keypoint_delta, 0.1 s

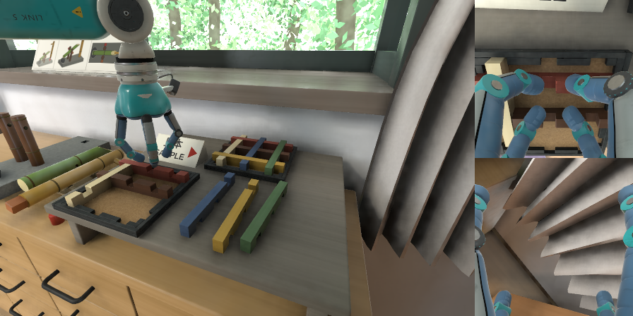R 344 137 200, 5 59 80, 99 4 -9, 126, tips 0 -73 123, 72 0 123, 0 72 123, -72 0 123. L -154 174 373, 0 100 0, 91 0 41, 29, tips 0 22 121, 21 0 121, 0 -20 121, -20 0 121. Base. Camera 316, 0 44 90, 100 0 0

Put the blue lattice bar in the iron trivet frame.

R500500500t500500500i500500500m500500500r500500500 L527483493505500502494500498t500503502i504500502m500496502r496500502 B500500500
